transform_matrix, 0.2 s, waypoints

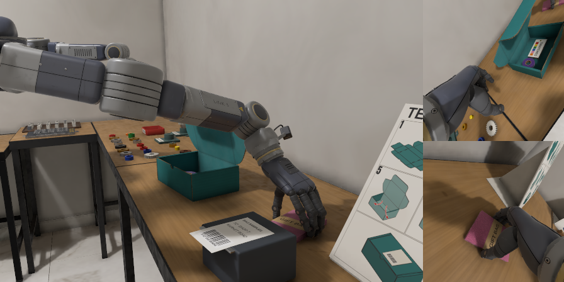R 675 -314 774, 0 0 -100, 41 -91 0, 84, tips 15 -3 124, 21 95 125, 4 97 125, -12 97 122, -28 98 106. L 500 288 951, 0 -1 -100, -92 38 0, 42, tips 15 -8 124, 15 -85 125, 6 -43 74, -10 -40 66, -21 -39 60. Base. Camera 271 -930 1095, 33 92 -20, 94 -34 -3
right matrix: 0.910 0.415 -0.004 0.675 0.415 -0.910 -0.001 -0.314 -0.004 0.000 -1.000 0.774; gripper: 0.084; thumb: 0.015 -0.003 0.124; index: 0.021 0.095 0.125; middle: 0.004 0.097 0.125; ring: -0.012 0.097 0.122; little: -0.028 0.098 0.106
left matrix: -0.382 -0.924 -0.002 0.500 -0.924 0.382 -0.008 0.288 0.008 -0.001 -1.000 0.951; gripper: 0.042; thumb: 0.015 -0.008 0.124; index: 0.015 -0.085 0.125; middle: 0.006 -0.043 0.074; ring: -0.010 -0.040 0.066; little: -0.021 -0.039 0.060
base: 0.000 0.000 0.000

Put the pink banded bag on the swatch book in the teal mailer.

right matrix: 0.910 0.415 -0.004 0.675 0.415 -0.910 -0.001 -0.314 -0.004 -0.001 -1.000 0.774; gripper: 0.068; thumb: 0.015 -0.003 0.125; index: 0.021 0.097 0.125; middle: 0.004 0.091 0.125; ring: -0.012 0.093 0.122; little: -0.028 0.093 0.108
left middle: 0.006 -0.043 0.073
